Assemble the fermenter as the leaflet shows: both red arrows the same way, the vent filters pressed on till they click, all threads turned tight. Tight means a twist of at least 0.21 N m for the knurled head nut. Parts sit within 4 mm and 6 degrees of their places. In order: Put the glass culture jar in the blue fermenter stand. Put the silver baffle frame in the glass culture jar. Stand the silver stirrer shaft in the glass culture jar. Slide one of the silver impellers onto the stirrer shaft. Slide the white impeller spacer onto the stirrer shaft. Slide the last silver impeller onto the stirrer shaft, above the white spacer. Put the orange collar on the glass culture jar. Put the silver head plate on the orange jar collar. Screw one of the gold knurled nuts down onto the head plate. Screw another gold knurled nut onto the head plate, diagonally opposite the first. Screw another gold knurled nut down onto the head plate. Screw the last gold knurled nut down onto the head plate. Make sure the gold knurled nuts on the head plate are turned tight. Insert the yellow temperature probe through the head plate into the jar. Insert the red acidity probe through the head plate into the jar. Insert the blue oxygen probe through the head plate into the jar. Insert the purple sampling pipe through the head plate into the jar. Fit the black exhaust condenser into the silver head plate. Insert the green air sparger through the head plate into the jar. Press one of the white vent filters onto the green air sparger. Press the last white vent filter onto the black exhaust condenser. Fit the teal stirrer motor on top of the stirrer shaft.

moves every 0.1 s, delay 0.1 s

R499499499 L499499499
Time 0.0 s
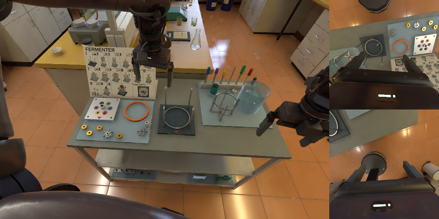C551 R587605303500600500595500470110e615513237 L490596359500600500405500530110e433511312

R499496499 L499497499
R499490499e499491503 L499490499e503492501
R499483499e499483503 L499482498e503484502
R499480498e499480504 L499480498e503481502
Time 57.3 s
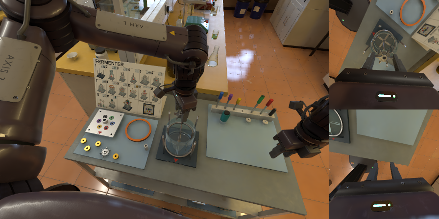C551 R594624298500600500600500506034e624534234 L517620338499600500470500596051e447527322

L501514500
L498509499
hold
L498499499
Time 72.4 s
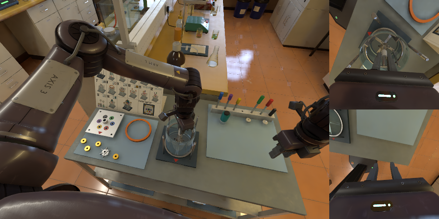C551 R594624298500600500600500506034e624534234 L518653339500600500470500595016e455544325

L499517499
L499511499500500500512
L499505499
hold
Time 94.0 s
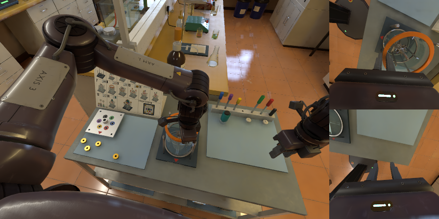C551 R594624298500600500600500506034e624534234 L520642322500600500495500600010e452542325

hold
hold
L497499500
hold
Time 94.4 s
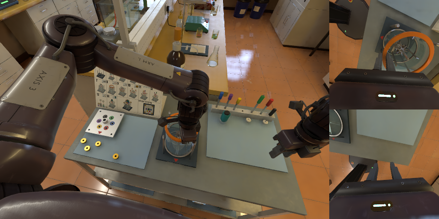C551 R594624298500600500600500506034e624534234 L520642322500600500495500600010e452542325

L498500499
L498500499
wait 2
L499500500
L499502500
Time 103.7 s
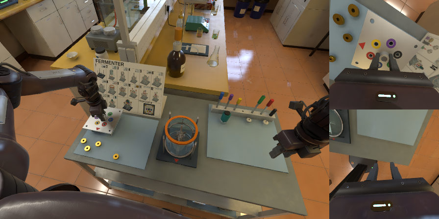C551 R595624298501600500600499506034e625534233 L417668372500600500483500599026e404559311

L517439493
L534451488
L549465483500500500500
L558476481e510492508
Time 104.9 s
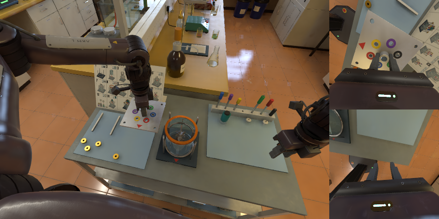C551 R594624298500600500600500506034e625534234 L481633351499600500483500599026e417540318

L559484479e548486510
L559485479e553486507
L556487480e552491504
L545496485e542499502
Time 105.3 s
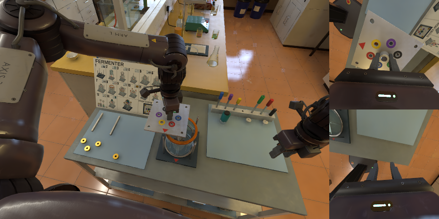C551 R594624298500600500600500506034e624534234 L505628343499600500483500599026e438533323

L530507489
L513515495
L501515498
L496508500
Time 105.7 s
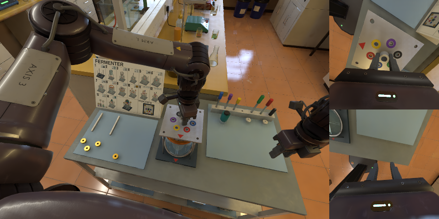C551 R594624298500600500600500506034e624534234 L519632339499600500483500599026e451535324

L498501499
hold
hold
hold
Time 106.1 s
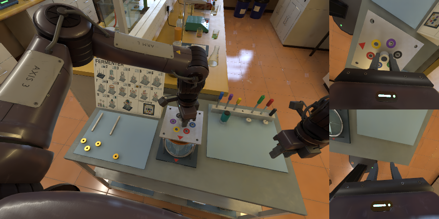C551 R594624298500600500600500506034e624534234 L519634338500600500483500599026e452537324

hold
L496498500
hold
hold
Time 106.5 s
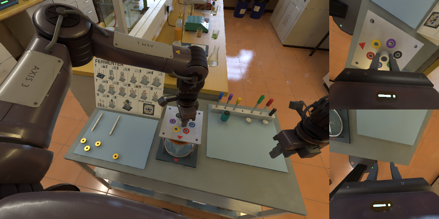C551 R594624298500600500600500506034e624534234 L519634339500600500483500599026e451537324

hold
hold
L498500499
L498502499
L498503499
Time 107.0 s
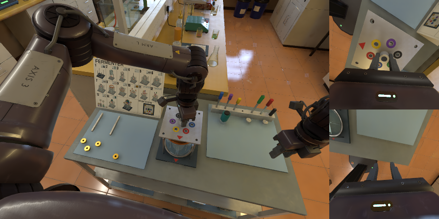C551 R594624298500600500600500506034e624534234 L519634339500600500483500599026e451537324

L498503499
L498503499
L499503499
L499503499
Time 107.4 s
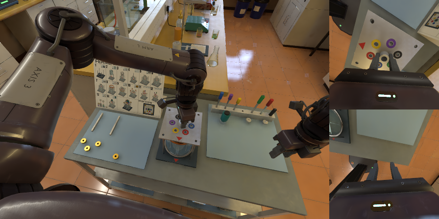C551 R594624298500600500600500506034e624534234 L519636339500600500483500599026e451538324

L498503499
L498503499
L499503499
L499503499
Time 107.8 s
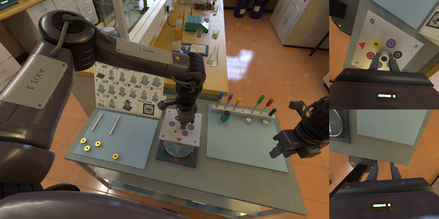C551 R594624298500600500600500506034e624534234 L518639339500600500483500599026e452540324

L499503498
L499503498
L498503499
L498503500
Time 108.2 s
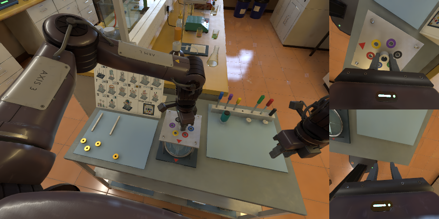C551 R594624298500600500600500506034e624534234 L519642338500600500483500599026e452541325

L499503499
hold
L499500498
hold
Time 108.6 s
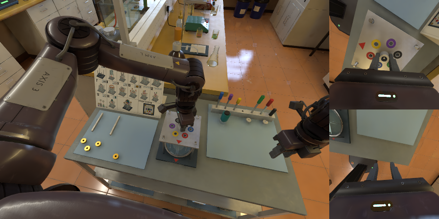C551 R594624298500600500600500506034e624534234 L519643339500600500483500599026e453542325

hold
L499498499
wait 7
L498499499500500500511
hold
hold
hold
hold
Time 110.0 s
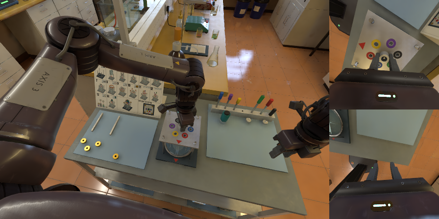C551 R594624298500600500600500506034e624534234 L519643339500600500483500599030e453542325

hold
hold
hold
L499490499
L498480499
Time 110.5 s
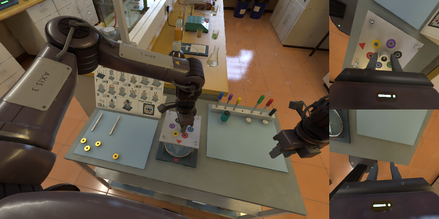C551 R594624298500600500600500506034e624534234 L519643339499600500483500599037e453542325

L492474498500498500500
L484475495500495500503
L465488492500488500500
L446504489500482500504e451503497
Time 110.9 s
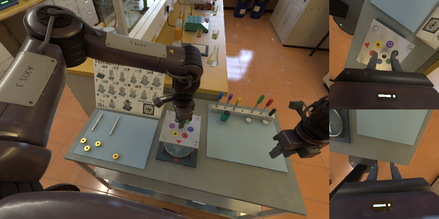C551 R594624298500600500600500506034e624534234 L514633338500600500478500597037e447538324

L437511487500480500500e443505492
L436511486500479500500e443508487
L436511485500479500500e443510481
L437512485500479500503e443511475
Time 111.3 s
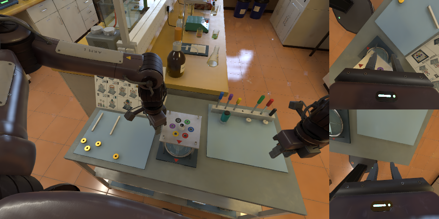C551 R594624298500600500600500506034e625534234 L490637333500600500452500588041e423540321

L438512486500479500500e445512469
L438512486500479500500e448512463
L440518487500480500500
L443526487499481500500
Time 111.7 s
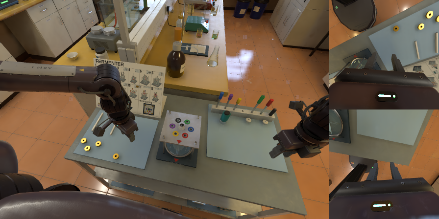C551 R594624298500600500600500506034e625534234 L459643327501600501423500564044e397545307

L454539489499485500500
L467549492500489501503
Re499501503 L481551496501494501500e500518500
L492546499501497500500e507517508
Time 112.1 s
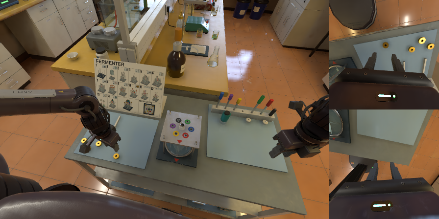C551 R595624299501600500600499506034e625534235 L441662323500600500412500547044e386553294

L498535499e509513511
L500522499e509508510
L500510498
L500502499
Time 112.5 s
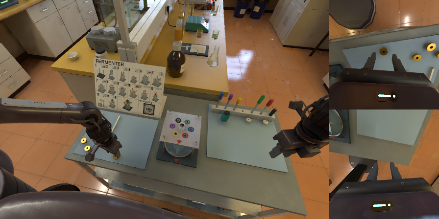C551 R595624298500600500600500506034e625534234 L440676323500600500411500546047e388558297

hold
L501499499
hold
hold
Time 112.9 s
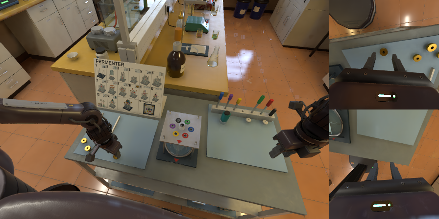C551 R595624299500600500600500506034e625534234 L440676323500600500411500546047e388559297

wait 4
L501499499
hold
hold
hold
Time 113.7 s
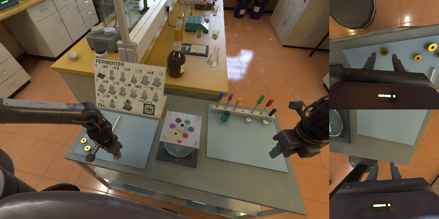C551 R595624299500600500600500506034e625534234 L440676323500600500411500546047e388559297

L500506499
L500513499500500501500
L500516499
L500516499e505512504
